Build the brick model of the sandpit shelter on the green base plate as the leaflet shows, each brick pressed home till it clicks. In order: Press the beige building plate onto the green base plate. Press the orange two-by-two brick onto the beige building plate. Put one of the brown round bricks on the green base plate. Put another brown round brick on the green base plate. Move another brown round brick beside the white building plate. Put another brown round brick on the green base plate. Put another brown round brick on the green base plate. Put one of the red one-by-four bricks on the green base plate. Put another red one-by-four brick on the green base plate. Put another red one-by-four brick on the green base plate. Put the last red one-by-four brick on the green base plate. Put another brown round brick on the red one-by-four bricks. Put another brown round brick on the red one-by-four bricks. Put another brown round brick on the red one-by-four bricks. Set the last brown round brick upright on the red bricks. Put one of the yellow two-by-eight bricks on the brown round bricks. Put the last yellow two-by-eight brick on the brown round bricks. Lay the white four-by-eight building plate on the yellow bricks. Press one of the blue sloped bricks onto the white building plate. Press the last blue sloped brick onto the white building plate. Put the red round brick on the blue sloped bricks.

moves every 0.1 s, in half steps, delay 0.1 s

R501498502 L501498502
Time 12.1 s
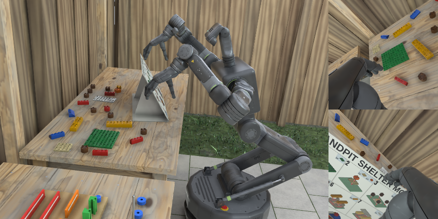C523 R496614695500600500400500490096t515488623i521606624m504606625r487607622l472604602e536591771 L504630585500600500600500510096t515512623i521394624m504394625r487393622l472396602e576621538

R501488502
R501470502
R502446503
R500428504
R493428509
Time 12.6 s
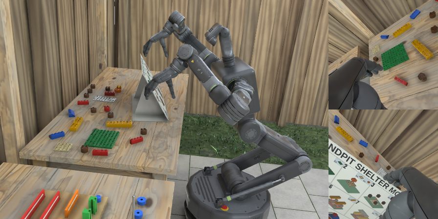C523 R496608695500600500400500490096t515488623i521606624m504606625r487607622l472604602e536590770 L504630585500600500600500510096t515512623i521394624m504394625r487393622l472396602e576621538

R486442515
R484466516
R491484512
hold
hold
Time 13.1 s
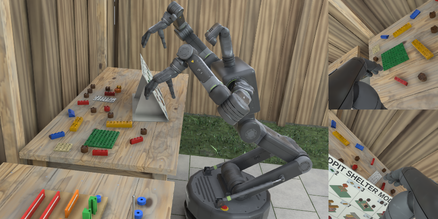C523 R493598697501600500400501490096t515488623i521606624m504606625r487607622l472604602e537586767 L504630585500600500600500510096t515512623i521394624m504394625r487393622l472396602e576621538

hold
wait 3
R504496502
hold
hold
hold
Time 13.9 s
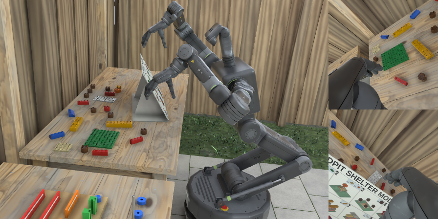C523 R493598697500600500400500490096t515488623i521606624m504606625r487607622l472604602e537586767 L504630585500600500600500510096t515512623i521394624m504394625r487393622l472396602e576621538

B501500499
B508502494
B521506484
B536510473
R490504499500498500500 B548513465
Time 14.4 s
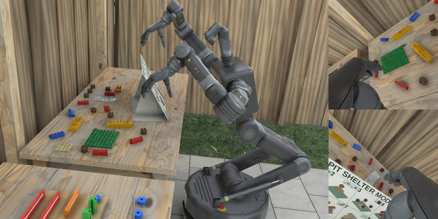C523 R490597700500600500400500493096t515488623i521606624m504606625r487607622l472604602e535586767 L498629587500600500600500507096t515512623i521394624m504394625r487393622l472396602e570621538

R490504499 B554514461
B557514459
L504494502 B554513460
B547512465
B536509473
